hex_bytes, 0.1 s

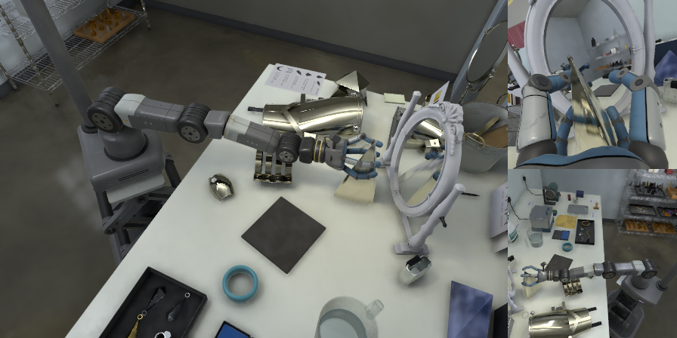R 310 704 588, 96 -11 -27, -5 86 -50, 65, tips 0 -39 123, 37 0 124, 0 40 123, -39 0 123. Camera 865, -1 78 62, 100 1 0

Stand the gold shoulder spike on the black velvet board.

81D8157DB800800800903800800800800800800800800800800800800
